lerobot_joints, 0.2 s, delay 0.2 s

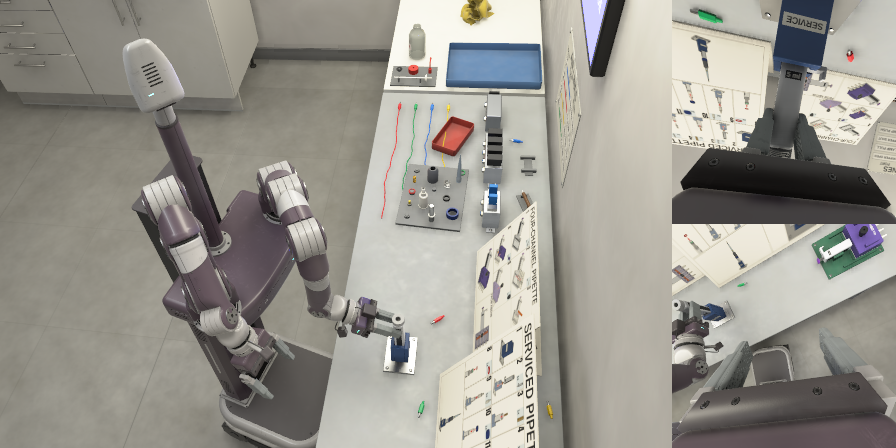R joints 39 -14 11 141 40 28 110, 308 -303 364, 43 4 -90, -2 -100 -5, 94. L joints -45 58 18 110 59 -70 6, 472 25 162, 89 24 -39, -26 96 0, 31. Torso joints 789. Base. Camera 842 -804 1707, -34 55 -76, 90 42 -10
{"right_j1.pos": 38.7, "right_j2.pos": -14.2, "right_j3.pos": 11.4, "right_j4.pos": 141.3, "right_j5.pos": 39.7, "right_j6.pos": 28.0, "right_j7.pos": 109.5, "right_grip.pos": 100, "left_j1.pos": -45.5, "left_j2.pos": 58.1, "left_j3.pos": 17.5, "left_j4.pos": 110.2, "left_j5.pos": 58.6, "left_j6.pos": -70.1, "left_j7.pos": 5.7, "left_grip.pos": 33, "t1.pos": 788.6, "forward.pos": 0.0, "left.pos": 0.0, "turn_left.pos": 0.0}

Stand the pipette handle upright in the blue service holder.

{"right_j1.pos": 38.7, "right_j2.pos": -14.2, "right_j3.pos": 11.4, "right_j4.pos": 141.3, "right_j5.pos": 39.8, "right_j6.pos": 27.9, "right_j7.pos": 109.6, "right_grip.pos": 100, "left_j1.pos": -44.9, "left_j2.pos": 58.6, "left_j3.pos": 17.5, "left_j4.pos": 109.7, "left_j5.pos": 58.0, "left_j6.pos": -69.6, "left_j7.pos": 5.6, "left_grip.pos": 0, "t1.pos": 788.6, "forward.pos": 0.1, "left.pos": 0.0, "turn_left.pos": 0.0}
